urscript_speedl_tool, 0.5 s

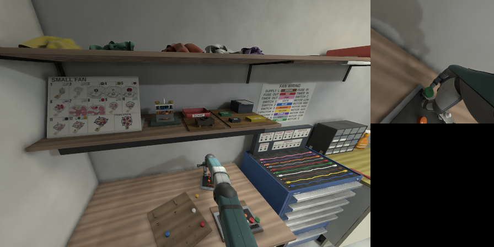R 166 800 812, 0 99 -12, 1 12 99, 21, tips 15 23 124, 15 75 125, 6 44 74. Base. Camera 872, 0 39 92, 100 0 0

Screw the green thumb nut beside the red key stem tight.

speedl(in_tool([-0.001, 0.000, 0.001, 0.00, 0.00, 0.00]), a=5)
rq_move(206)
set_thumb([0.000, 0.000, 0.000])
set_index([0.001, -0.010, 0.000])
set_middle([0.000, 0.000, 0.000])
set_base([0.000, 0.000, -0.002])
